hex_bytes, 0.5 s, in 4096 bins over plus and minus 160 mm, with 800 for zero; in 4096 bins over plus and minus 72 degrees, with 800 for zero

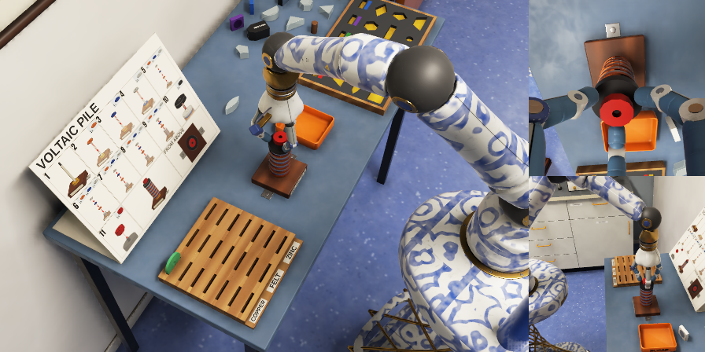R 31 1031 828, 1 100 0, -43 0 90, 39, tips 0 -28 146, 24 14 147, -23 14 147. Base. Camera 1171, 0 82 57, 100 0 0

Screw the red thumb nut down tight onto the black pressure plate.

8008017E87FE800836CF280085A8037AC7D18068547D1806800800800
